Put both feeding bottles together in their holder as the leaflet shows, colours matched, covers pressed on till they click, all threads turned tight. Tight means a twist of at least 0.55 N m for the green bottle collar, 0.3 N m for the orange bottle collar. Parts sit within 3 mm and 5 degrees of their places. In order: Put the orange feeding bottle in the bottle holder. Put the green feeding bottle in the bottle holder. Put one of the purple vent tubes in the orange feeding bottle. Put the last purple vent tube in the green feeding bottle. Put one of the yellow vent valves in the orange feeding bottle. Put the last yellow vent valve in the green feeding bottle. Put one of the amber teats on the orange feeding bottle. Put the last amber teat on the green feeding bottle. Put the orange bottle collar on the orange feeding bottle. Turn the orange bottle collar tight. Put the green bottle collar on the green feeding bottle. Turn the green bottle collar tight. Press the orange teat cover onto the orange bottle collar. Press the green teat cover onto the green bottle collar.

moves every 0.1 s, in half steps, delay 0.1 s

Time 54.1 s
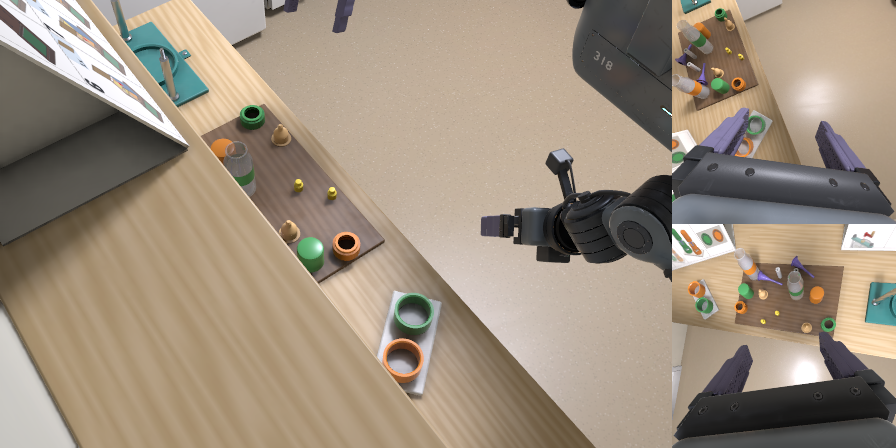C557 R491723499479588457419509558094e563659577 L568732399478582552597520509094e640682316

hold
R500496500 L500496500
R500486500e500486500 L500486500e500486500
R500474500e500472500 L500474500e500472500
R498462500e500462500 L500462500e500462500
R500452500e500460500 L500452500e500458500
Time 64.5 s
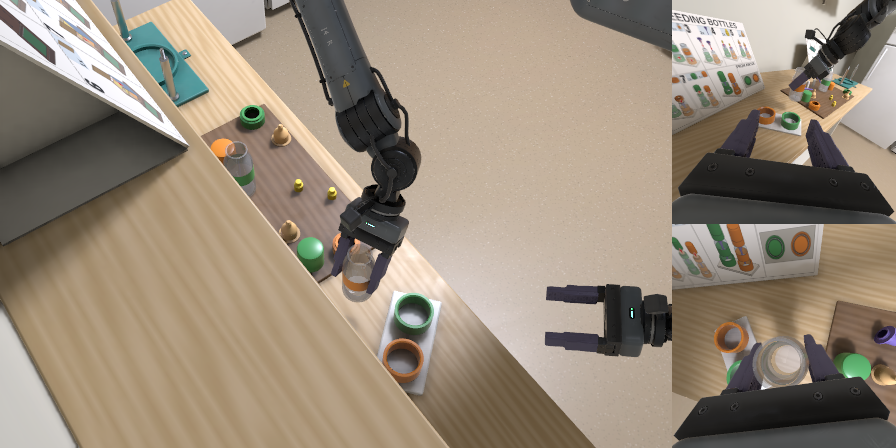C557 R511771396474583451412500547055e486680491 L581755374404521517518500598066e709694365

R596498458498474500500
R584500455498478500500
R558504459498486500500
R529504468
R510502481
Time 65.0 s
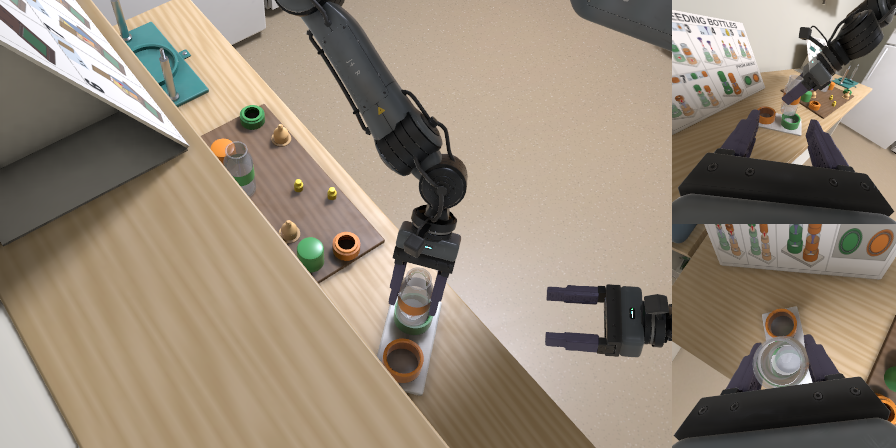C557 R533772385484582445404500529055e490688480 L581755374404521517518500598066e709694365

hold
hold
hold
hold
R494502481
R487506461
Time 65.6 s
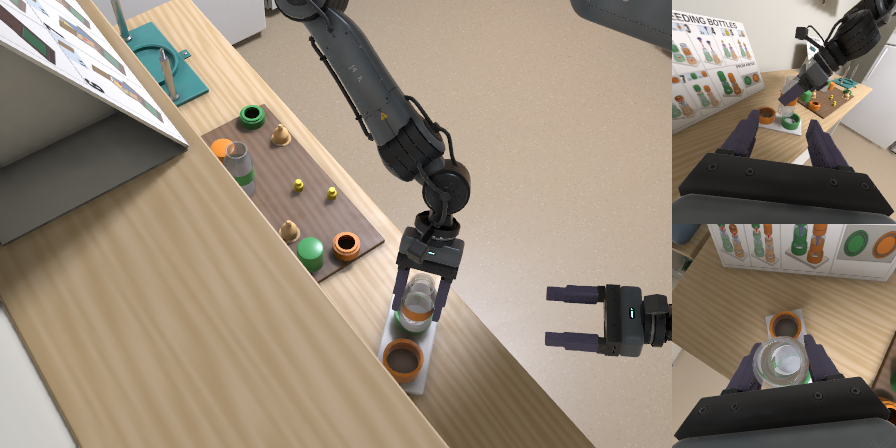C557 R533772384484582445404500529055e491690478 L581755375404521517518500598066e709694365

R482506446
R481508444
R484508450
R489508461500500502500
R494518481
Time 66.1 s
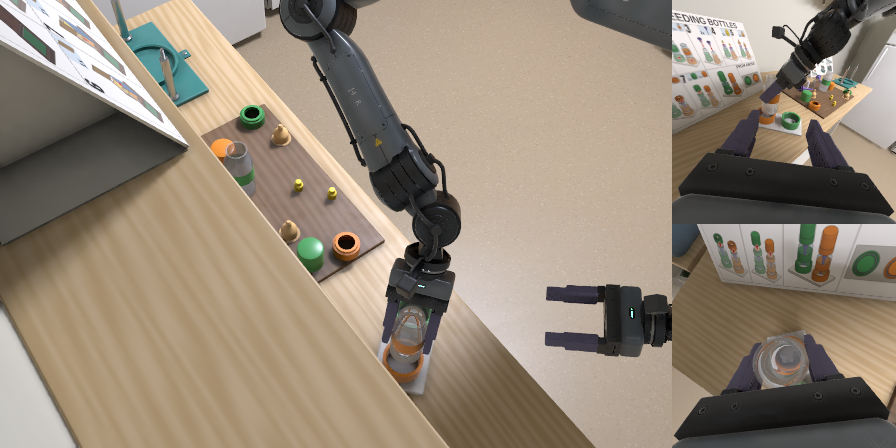C557 R529774370484582445404500529055e494692469 L581755374404521517518500598066e709694365

R498530496
R500534502
R500530500
R500524500
R500518500
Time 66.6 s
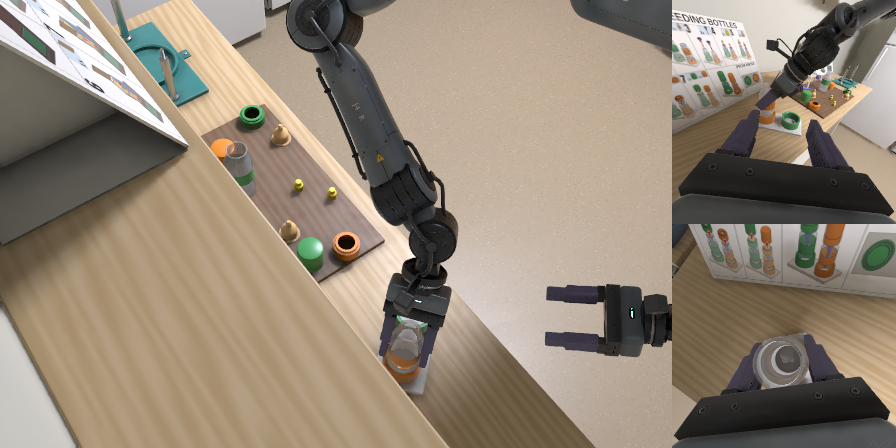C557 R528782368483582446404500529055e496694466 L581755374404521517518500598066e709694365

R500508500
hold
hold
R500500500500500500517
hold
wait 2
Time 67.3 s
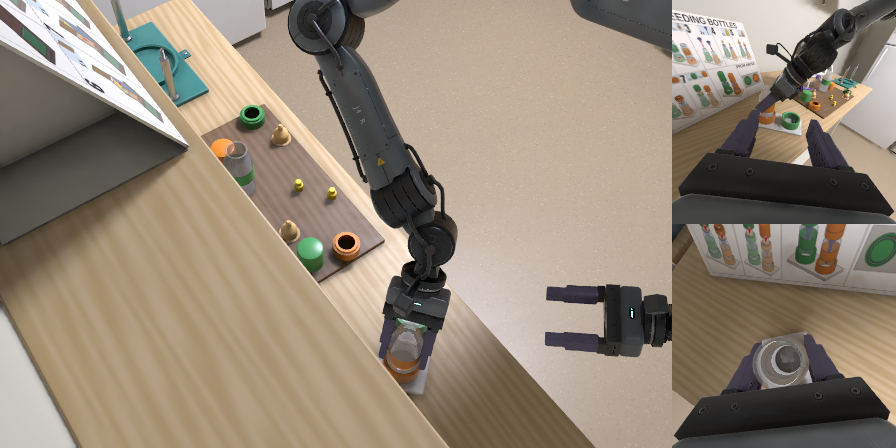C557 R528784368483582445404500529061e497695466 L581755374404521517518500598066e709694365

hold
hold
R501486508
R506462521
R509442531
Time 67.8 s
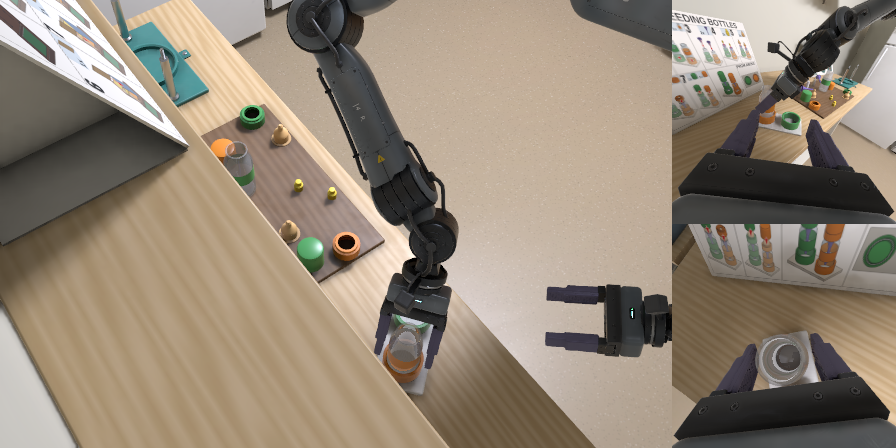C557 R529781369483582445404500529072e496695467 L581755374404521517518500598066e709694365

R511432537
R502438542
R488452549500502500500
R471468564502508498506
R453478580504518496500
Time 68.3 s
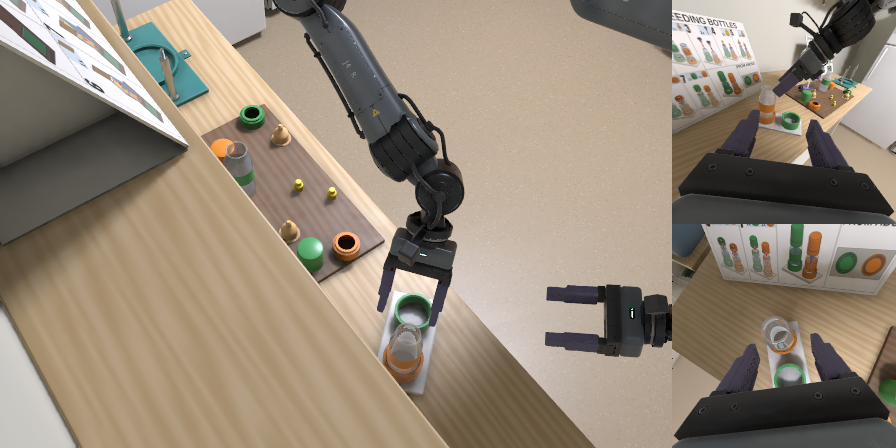C557 R528766382483582445405500530072e490688477 L581755374404521517518500598066e709694365

R442484589506528497500e478458566
R438486591506534497500e483456561
R436490589504538496500
R434494591504538496500
R434494591504538498500
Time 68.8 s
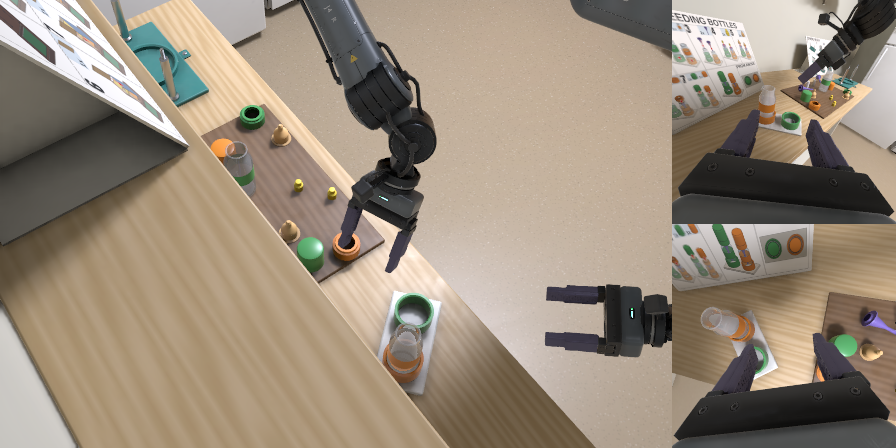C557 R512762406471585456418501557078e485677495 L581755374404521517518500598066e709694365

R434494589504538500500
R434496589504538500500
R434496589502538502500
R432498589500538502500
R432500591500538502500
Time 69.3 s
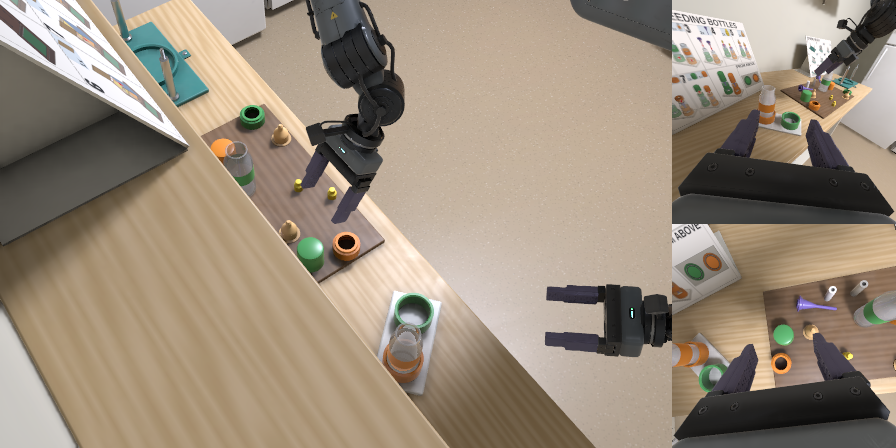C557 R493760431458586471443500582078e485664511 L581755374404521517518500598066e709694365

R430498588500538504500
R432500587499536506500
R431504586498534506500
R429508586498528506500
R436512571498518504500
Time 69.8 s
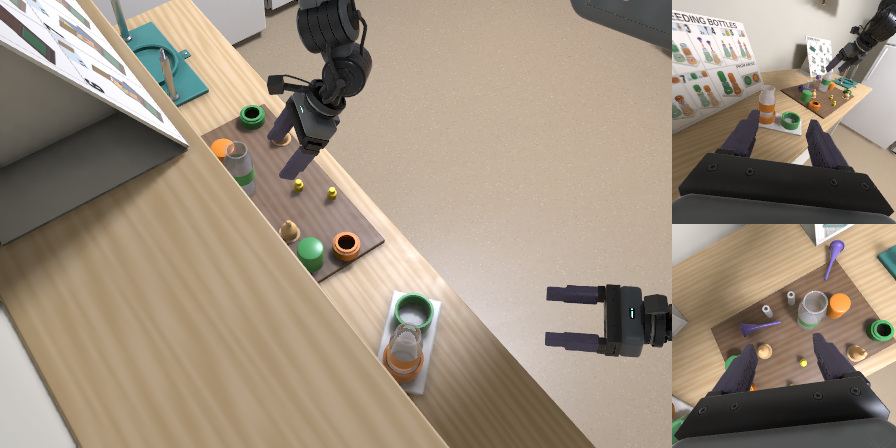C557 R474760455447584486475500597078e487651522 L581755374404521517518500598066e709694365

R450516546500508502500
R470516526
R487508509
hold
hold
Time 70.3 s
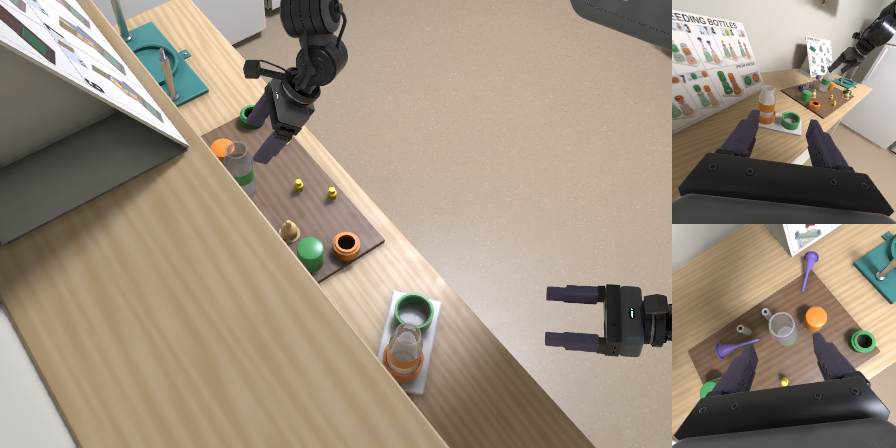C557 R465763465445583489480500598078e489646525 L581755374404521517518500598066e709694365

hold
R488520497500502500500
R474542496
R466554493
R462556493
R464554493
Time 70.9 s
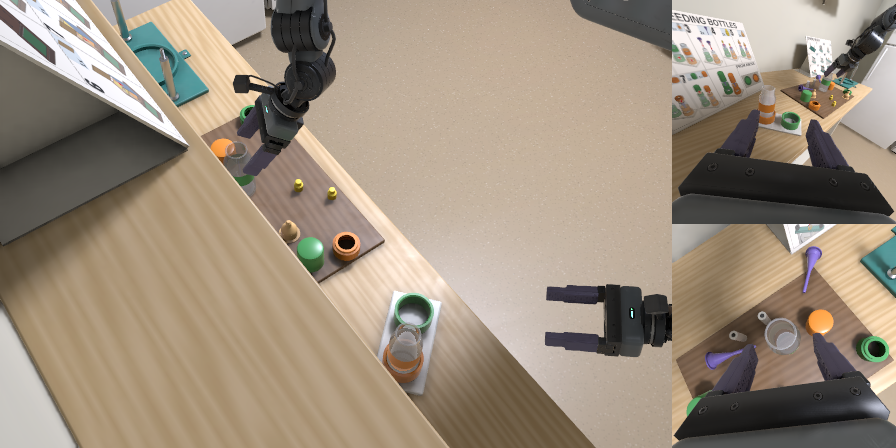C557 R459773464445583490481500598078e488652522 L581755374404521517518500598066e709694365

R468550493
R474538494
R482526496
R492512499
R498504500
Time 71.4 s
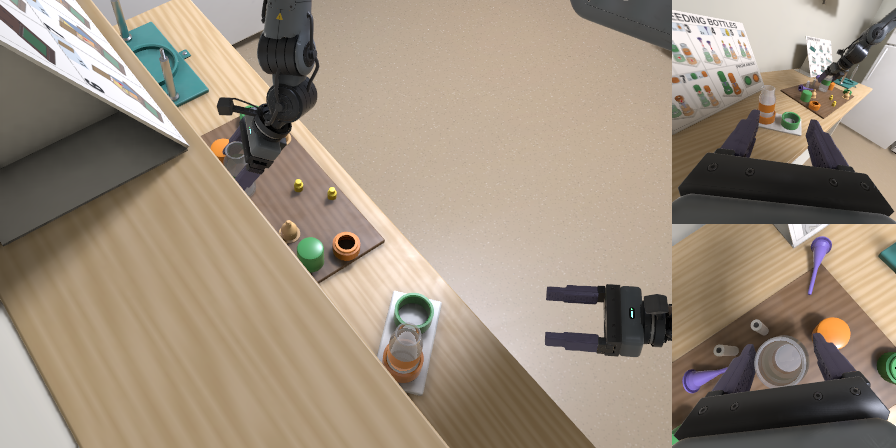C557 R452784462445583490481500598078e487662517 L581755374404521517518500598066e709694365

hold
R500500500500500500492
hold
hold
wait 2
R500500500500500500492
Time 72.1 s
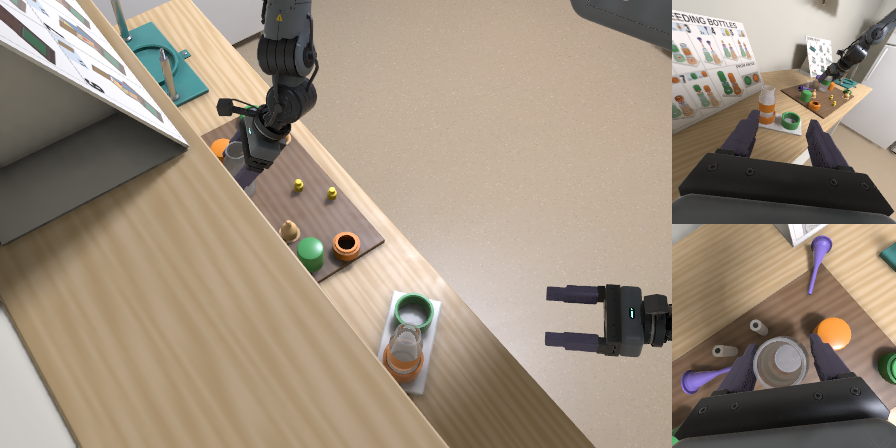C557 R451784462445583490481500598070e487663517 L581755374404521517518500598066e709694365

hold
R500500500500500500492
hold
R500500500500500500492
hold
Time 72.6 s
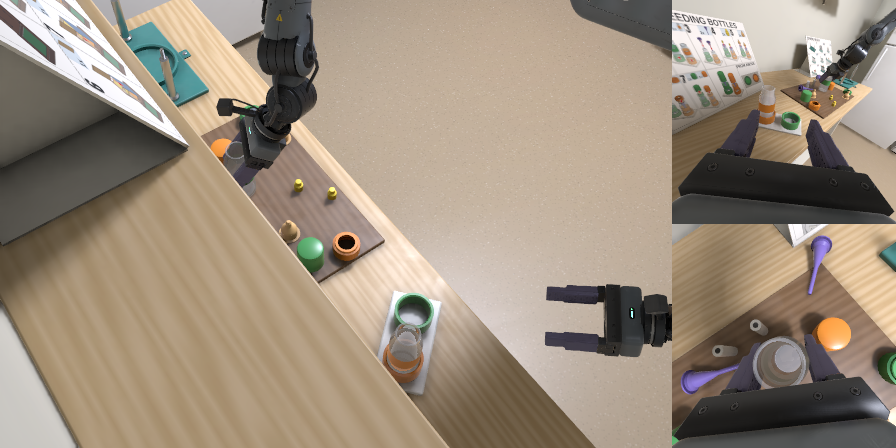C557 R452784462445583490481500598056e487663517 L581755374404521517518500598066e709694365

hold
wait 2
R504484498
R513468493
R534466481500496500500
R559472467500488498500
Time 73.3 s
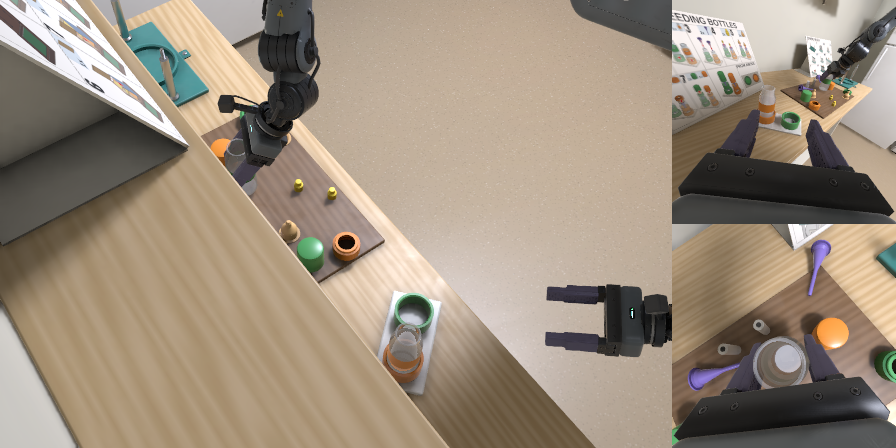C557 R453780461445583490481500598055e487660518 L581755375404521517518500598066e709694365

R578478456502478496500
R586482451502470494500
R589488449502466494500
R587490449502466494500
R587492449502466496500
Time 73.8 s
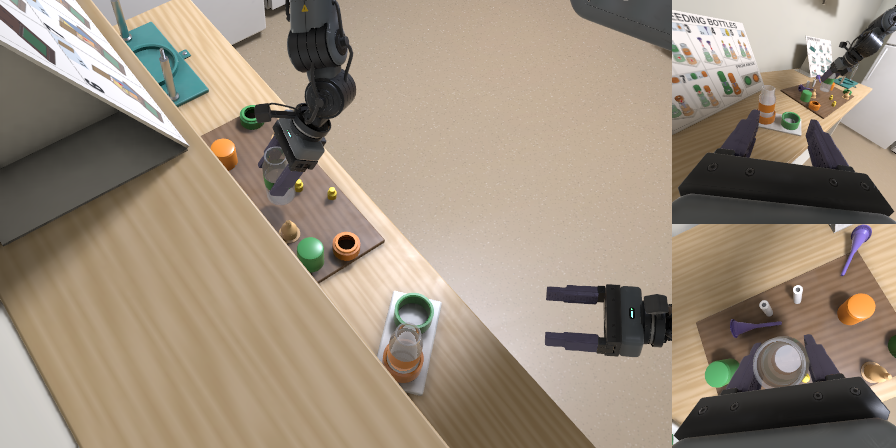C557 R473774450451585480460499592055e487659518 L581755374404521517518500598066e709694365

R587494449500464498500e495514486
R589496449498464498500e496518482
R585494449498464498500e499524484
R586496451500464498500
R585496449498464500500
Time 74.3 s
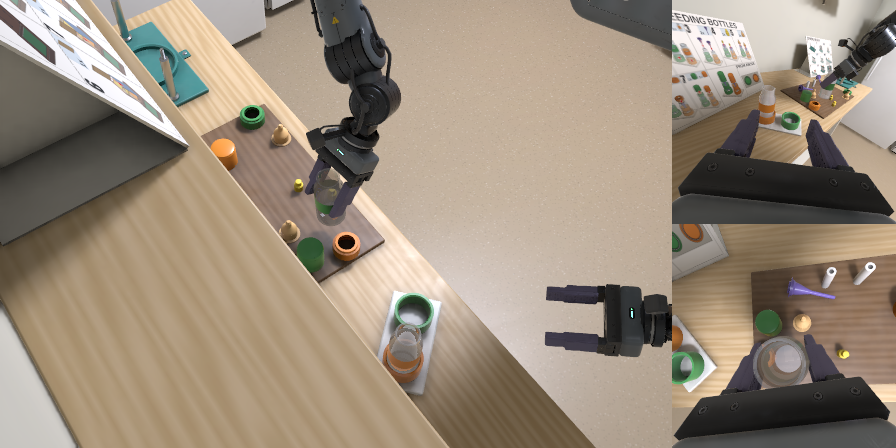C557 R498773436463586466431500573055e486665514 L581755374404521517518500598066e709694365

R587496447496464502500
R585496447496464502500
R585496445496466502500
R585498443494466501500
R583500441494470503500
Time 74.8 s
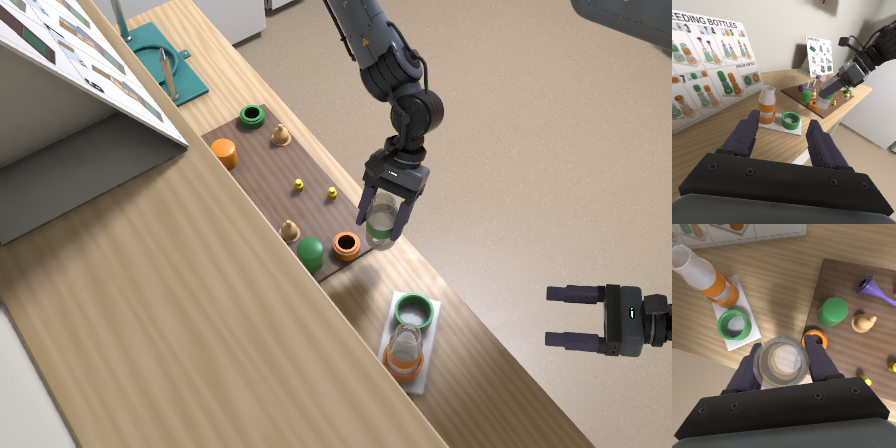C557 R521771421476585453411500546055e488676507 L581755375404521517518500598066e709694365

R575500438496478504500
R555502446498488502500
R530504458
R512504479
hold
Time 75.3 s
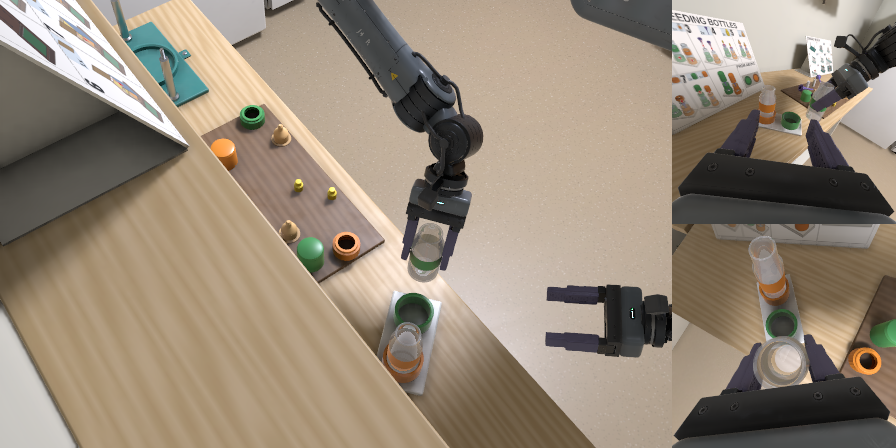C557 R538772406483583447404499530055e491689495 L581755374404521517518500598066e709694365

hold
hold
R494502481
R487506461e498504474
R482506446
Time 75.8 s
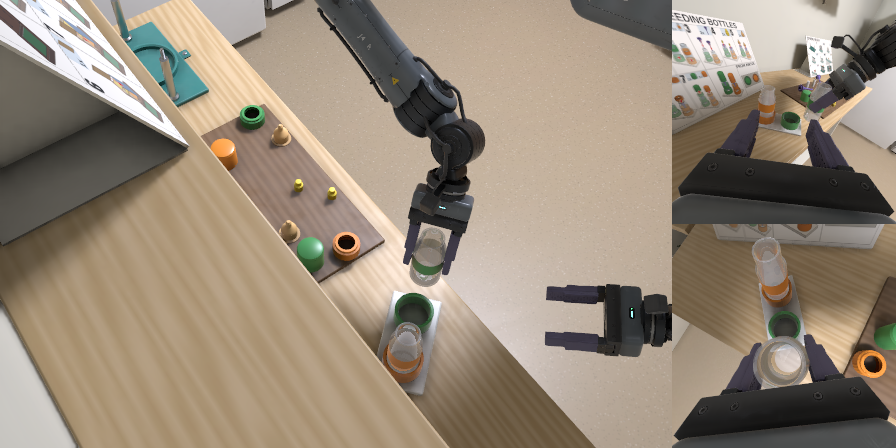C557 R538772404483583447404499530055e492690494 L581755375404521517518500598066e709694365

R481506442
R484508452
R487508463
R494518481500498500500
R501530494
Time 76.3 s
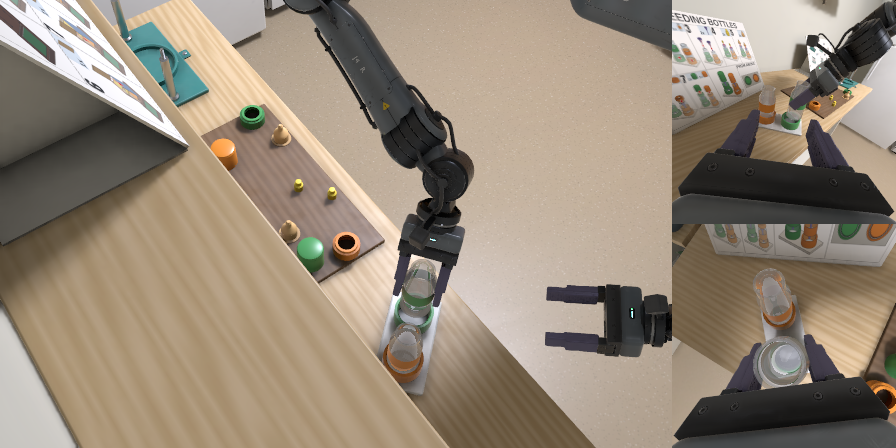C557 R534775391483583447405499530055e493693486 L581755374404521517518500598066e709694365

R500534500
R500530502
R500522500
R500518500
R500510500
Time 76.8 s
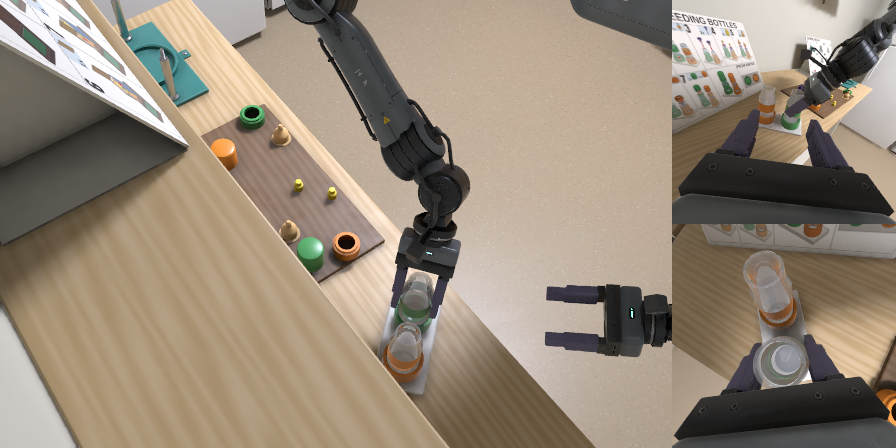C557 R534782390483583447404499529055e495695484 L581755374404521517518500598066e709694365

hold
hold
R500500500500500500517
hold
hold
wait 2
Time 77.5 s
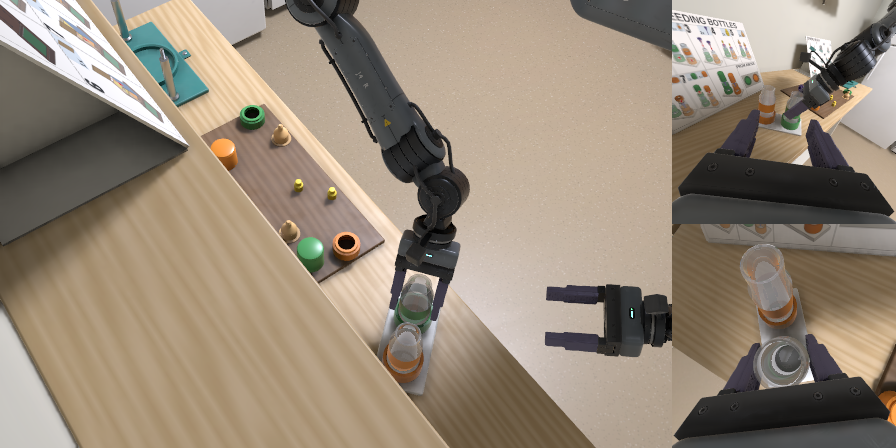C557 R534784390483583446404499529067e495696483 L581755374404521517518500598066e709694365

hold
R500496502
R505476512
R508454525
R509438533
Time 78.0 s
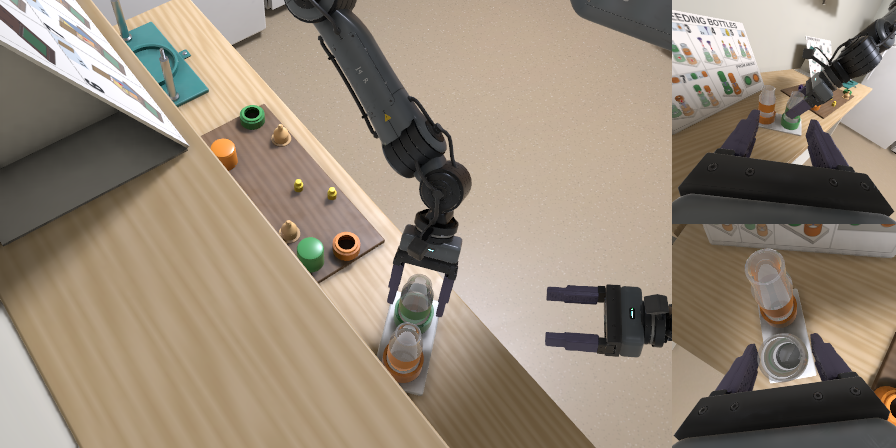C557 R535780392483583446404499529072e494695485 L581755374404521517518500598066e709694365

R509434537
R497448534
R479464532500502500492
R454476542502506498500
R431484556502508498500
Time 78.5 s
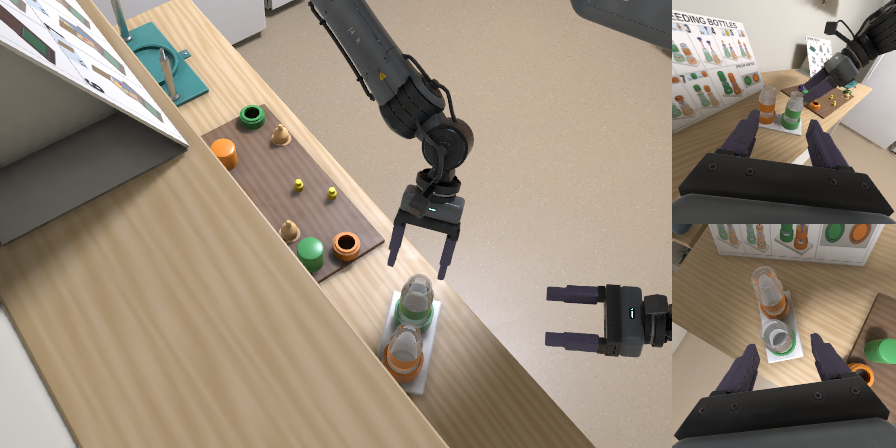C557 R533766402483583447405500530072e490686494 L581755374404521517518500598066e709694365

R414490563502514498500
R412494563504520498495
R411500561504524498500
R411502561502528498500
R409504561502528498500
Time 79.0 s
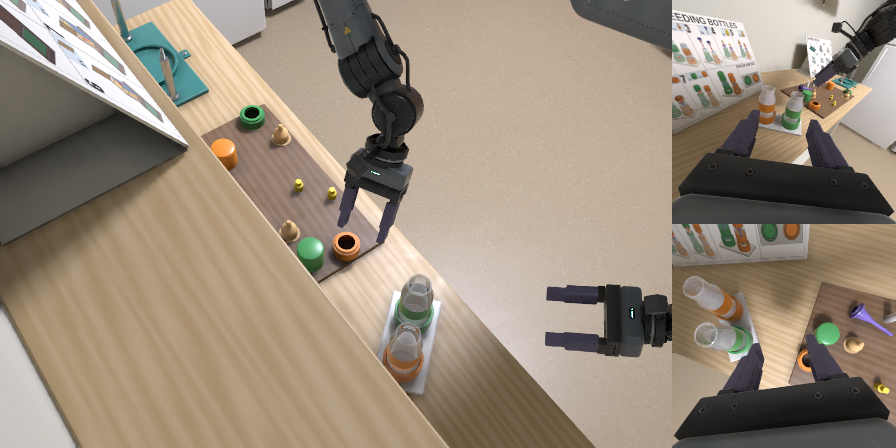C557 R509764419476585453411500546060e486670509 L581755374404521517518500598066e709694365

R409506561504526498500
R409508559504528500500
R409510559502528500500
R411512559500528500500
R409512561502528502500
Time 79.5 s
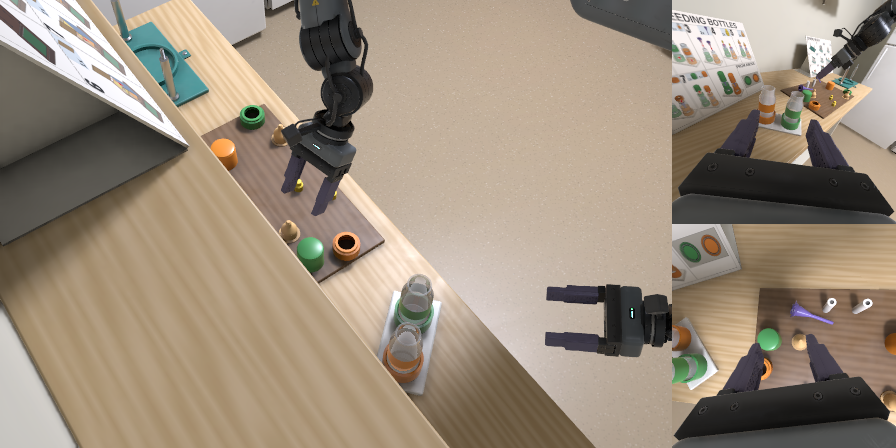C557 R484766435465586463427500568060e486657518 L581755374404521517518500598066e709694365

R409514559502526502500
R411514557500526502500
R411516559500528502500
R411518559500528502500
R409518557498528504500
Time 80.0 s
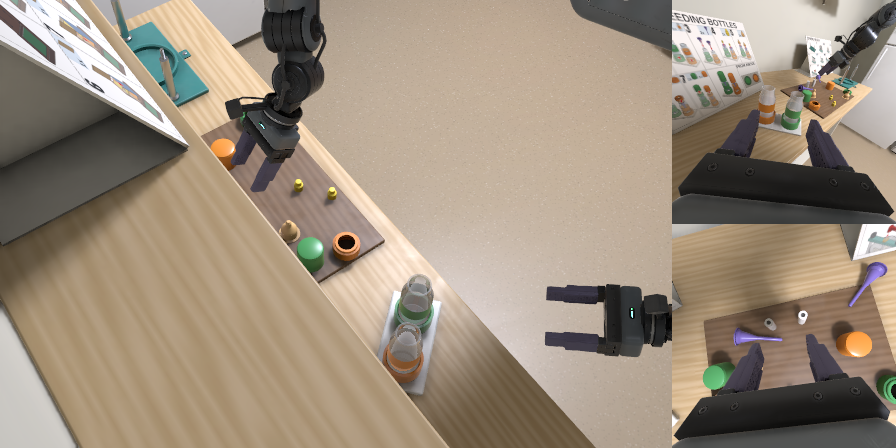C557 R459770452455585473447499585060e487652521 L581755374404521517518500598066e709694365

R409520557498528506500
R411522557498526504500
R411524555498526504500
R411526553498526506500
R413528553498524506500
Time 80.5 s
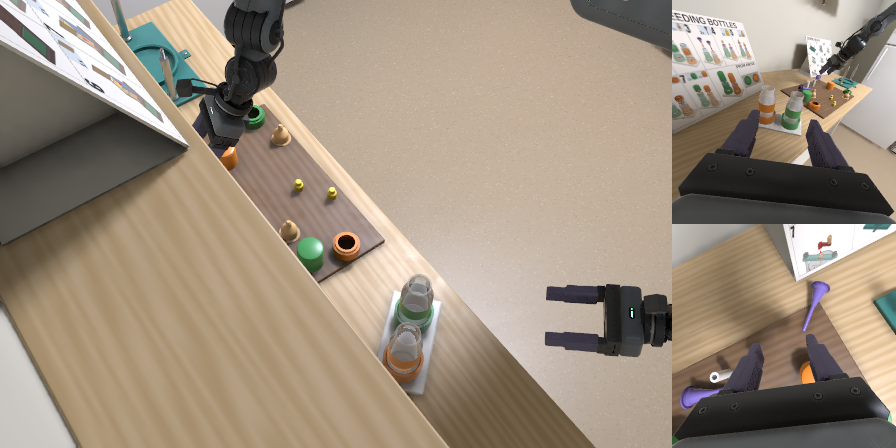C557 R433777467447583484471500596060e487655520 L581755375404521517518500598066e709694365

R413532551500516504500
R418532545500510504500e496542474
R437530531500506502500e496536472
R458524517
R479514508
